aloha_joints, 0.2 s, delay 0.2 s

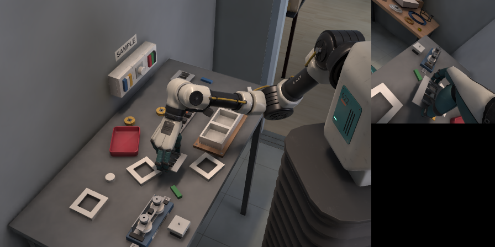R joints 7 28 109 55 -86 -39, 439 -264 74, -1 0 -100, 61 79 -1, 73, tips 15 0 125, 24 88 125, 6 88 125, -10 42 56, -22 42 51. Torso joints 440. Base. Camera 548 602 1042, -13 -72 -68, -98 18 0
[0.126, 0.484, 1.906, 0.952, -1.493, -0.673, 0.76, 0.015, 0.000, 0.125, 0.024, 0.088, 0.125, 0.006, 0.088, 0.125, -0.010, 0.042, 0.056, -0.022, 0.042, 0.051, 0.440, 0.000, 0.000, 0.000]

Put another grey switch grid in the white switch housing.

[0.132, 0.477, 1.900, 0.944, -1.498, -0.675, 0.61, 0.016, 0.011, 0.126, 0.023, 0.082, 0.126, 0.006, 0.084, 0.125, -0.011, 0.042, 0.056, -0.022, 0.042, 0.051, 0.440, -0.062, -0.037, 0.001]
